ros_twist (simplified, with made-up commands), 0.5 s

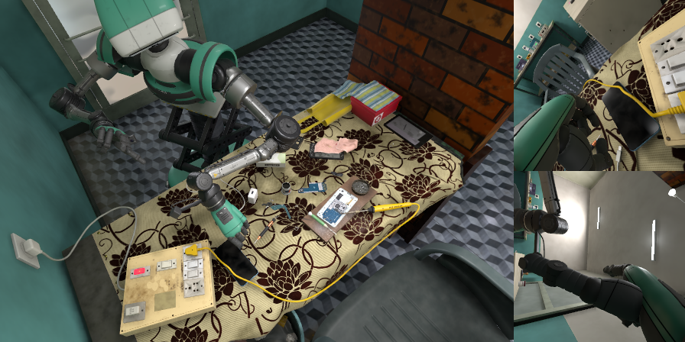R 535 138 293, 86 50 -9, -34 71 62, 93, tips 120 18 57, 23 122 116, 4 129 120, -9 31 73, -18 34 65. L 506 472 60, -14 10 -99, -48 -88 -2, 9, tips 18 -30 106, 18 -65 107, 6 -43 75, -10 -40 66, -21 -39 60. Camera 799 755 937, -50 -30 -81, -44 90 -7

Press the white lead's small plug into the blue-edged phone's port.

right_twist: {linear: {x: -0.022, y: 0.031, z: -0.132}, angular: {x: -0.06, y: 0.72, z: 0.04}}
right_gripper: {position: 0.093}
right_thumb: {thumb_x: 0.000, thumb_y: 0.000, thumb_z: 0.000}
right_index: {index_x: 0.000, index_y: 0.000, index_z: 0.000}
right_middle: {middle_x: 0.000, middle_y: 0.000, middle_z: 0.000}
right_ring: {ring_x: 0.000, ring_y: 0.000, ring_z: 0.000}
right_little: {little_x: 0.000, little_y: 0.000, little_z: 0.000}
left_twist: {linear: {x: -0.022, y: -0.011, z: -0.017}, angular: {x: -0.03, y: -0.01, z: 0.63}}
left_gripper: {position: 0.010}
left_thumb: {thumb_x: 0.000, thumb_y: 0.000, thumb_z: 0.000}
left_index: {index_x: 0.000, index_y: 0.000, index_z: 0.000}
left_middle: {middle_x: 0.000, middle_y: 0.000, middle_z: 0.000}
left_ring: {ring_x: 0.000, ring_y: 0.000, ring_z: 0.000}
left_little: {little_x: 0.000, little_y: 0.000, little_z: 0.000}
